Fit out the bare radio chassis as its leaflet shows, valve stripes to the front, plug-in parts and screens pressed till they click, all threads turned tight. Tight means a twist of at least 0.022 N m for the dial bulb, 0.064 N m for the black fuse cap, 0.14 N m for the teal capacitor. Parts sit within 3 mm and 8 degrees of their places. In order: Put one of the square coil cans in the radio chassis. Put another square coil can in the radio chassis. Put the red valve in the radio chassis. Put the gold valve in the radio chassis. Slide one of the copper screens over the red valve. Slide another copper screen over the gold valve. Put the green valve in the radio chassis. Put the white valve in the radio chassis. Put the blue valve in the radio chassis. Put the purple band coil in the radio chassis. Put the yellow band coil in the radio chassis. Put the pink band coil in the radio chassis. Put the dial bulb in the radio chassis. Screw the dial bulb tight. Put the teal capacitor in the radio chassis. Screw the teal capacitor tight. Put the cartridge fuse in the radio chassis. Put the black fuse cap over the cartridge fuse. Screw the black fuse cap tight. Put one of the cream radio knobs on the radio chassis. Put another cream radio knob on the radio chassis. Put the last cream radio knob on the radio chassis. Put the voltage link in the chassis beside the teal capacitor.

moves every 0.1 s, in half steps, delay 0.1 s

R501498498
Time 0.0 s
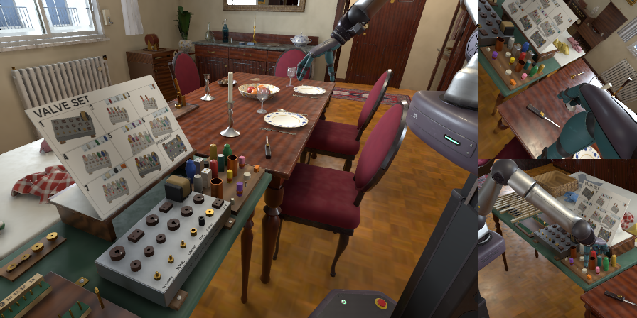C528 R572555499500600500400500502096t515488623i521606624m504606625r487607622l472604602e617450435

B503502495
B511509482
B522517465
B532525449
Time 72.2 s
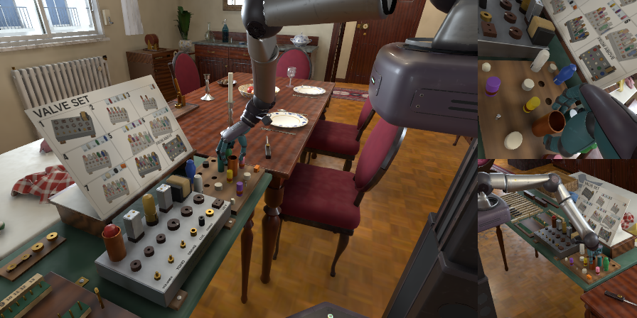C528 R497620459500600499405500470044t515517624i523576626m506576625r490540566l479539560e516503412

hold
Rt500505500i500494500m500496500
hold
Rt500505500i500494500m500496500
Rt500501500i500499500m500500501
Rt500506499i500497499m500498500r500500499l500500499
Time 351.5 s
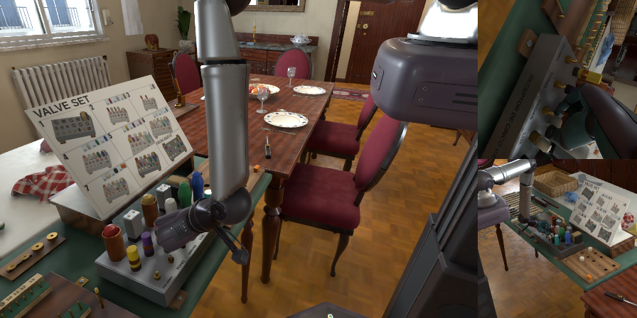C528 R467621365478562575418529451005t515533624i516562625m507544567r491540559l479540554e497492360

R502490501r499501499
R502484501
R503476499m500501499r500501499l500501499
R503468499e499472509
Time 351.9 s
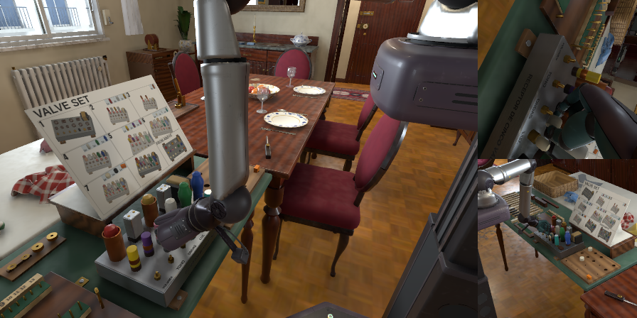C528 R467620366478562575418529451005t515533624i515561625m507544564r490541557l479541552e497491360

R502458501
R503446502m500501499r499501499
R502430504
R506414509498504499500
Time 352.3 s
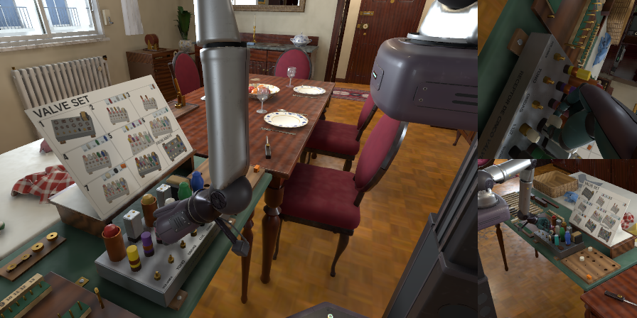C528 R467614365478562575418529451005t515533624i515561625m507545563r490542556l478541551e497485361

R512400525497512498500
R518402541491528496500e518398541
R521422555485546497500
R522446563479562498500
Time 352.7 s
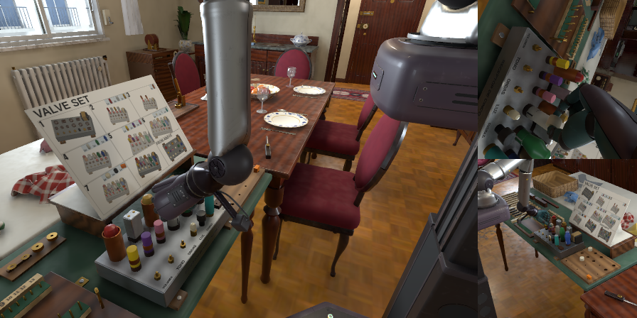C528 R468599368482564575415529455006t515533624i515561625m507545562r490542556l478542551e498470364

R525468567477568499500
R525480567476570500500
R526488568476570503500e520480567
R525494570477572506500e521488569
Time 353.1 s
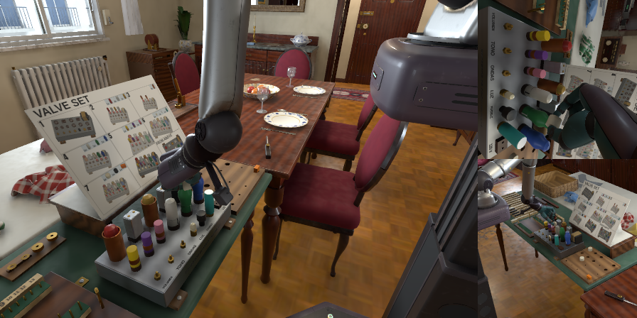C528 R473593379509573568405526484006t515533624i515561625m507545562r490542556l478542551e501461374

R525498570478572507500e521494572
R527500571479570510500
R528502570478570511500
R529502571481570514500
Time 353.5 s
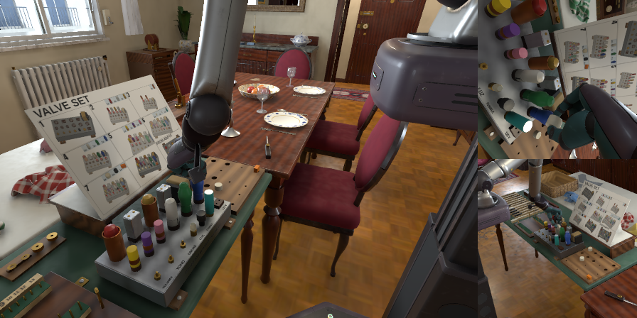C528 R477593389530581549405523521006t515533624i515561625m507545562r490542556l478542551e505459386

R531502572482570517500
R531502572483570518500
R533502573485570519500
R532504570487570520500
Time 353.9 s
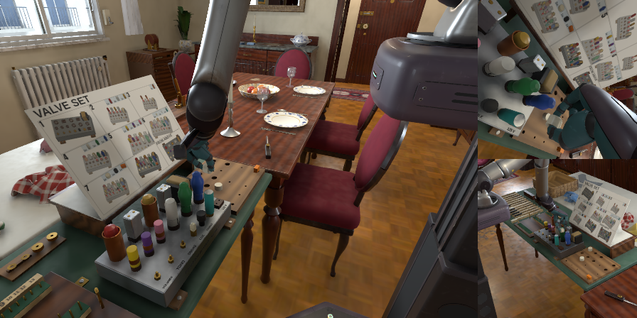C528 R482593400538589526418519554006t515533624i515561625m507545562r490542556l478542551e509458397

R534504571488570521500
R535504570490570522500
R535502570494570523500e540506559
R536504568496570524500
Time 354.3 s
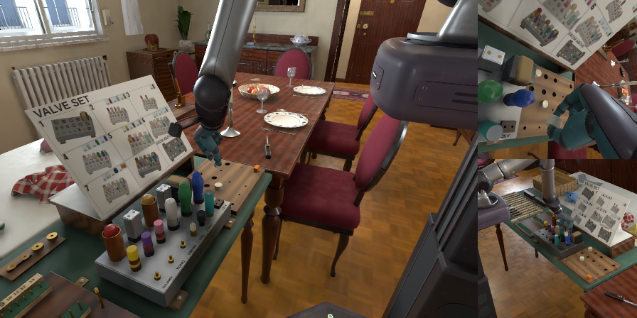C528 R487595411533594504444516581006t515533624i515561625m507545562r490542556l478542551e515458407

R536506565499570523500
R537512566499570523500
R537518566500570524500
R537528566505570525500
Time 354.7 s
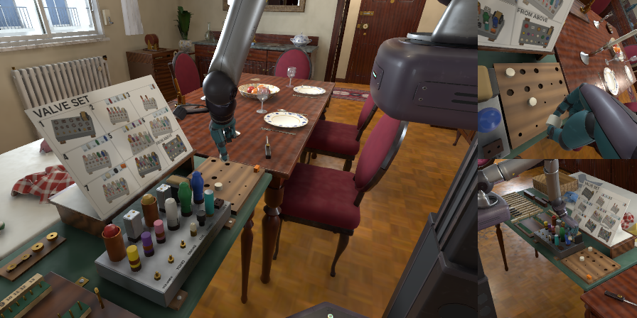C528 R492596422519598491478513597006t515533624i515561625m507545562r490542556l478542551e521460415

R537540563508570524500
R534562557508560520500
R528590548505544513500
R520612535503524507500
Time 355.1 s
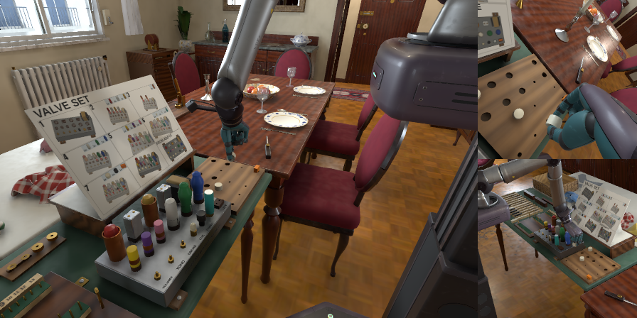C528 R497602432501599490516510598006t515533624i515561625m507545562r490542556l478542551e525466421

R513624521
R507614507t502510497i501490497r500501500
R503592499502500501500
R501560498
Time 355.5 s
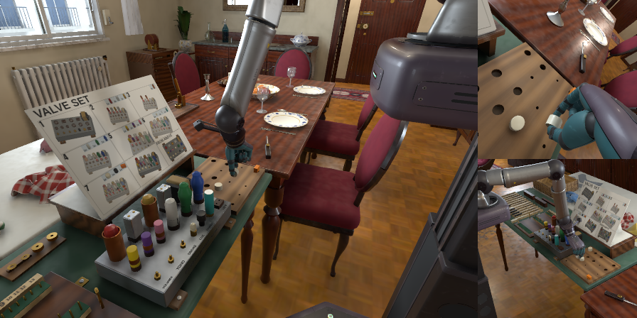C528 R499621437498600491526510596006t515533624i515561625m507545562r490543556l478542551e523484423

R501532498
hold
hold
hold
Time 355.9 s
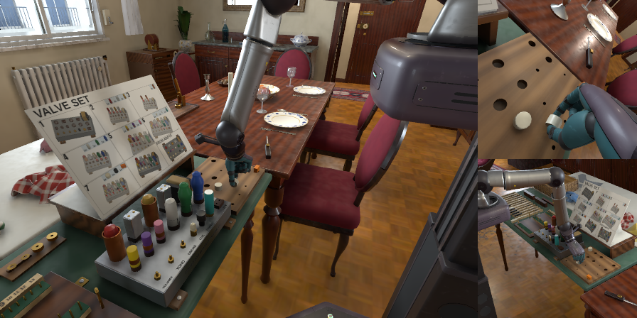C528 R499629437497600491526509596006t516533624i515561625m507545562r490543556l478542551e522492422

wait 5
R501504498
R501508498
R501510498
R501510498
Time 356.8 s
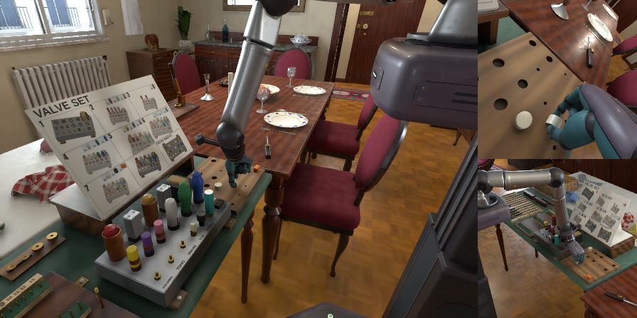C528 R499630437497600491526509596006t516533624i515561625m507545562r490543556l478542551e522492422

hold
hold
hold
hold
Rt501505499i501495499
